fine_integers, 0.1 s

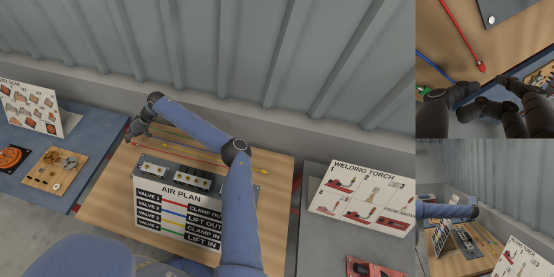R 685 500 68, -17 55 -82, -84 35 41, 0, tips 0 -20 168, 15 31 178, -15 -25 119. Base. Camera 195 -134 1063, 52 19 -84, 33 -94 -1
68480,50044,6819,-14767,24577,8800,6,0,-1975,16849,1517,3092,17818,-1517,-2530,11885,0,0,0

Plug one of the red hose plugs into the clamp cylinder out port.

68381,50026,6519,-14789,24571,8811,47,0,-2030,16892,1517,3085,17812,-1517,-2527,11874,0,-5,0
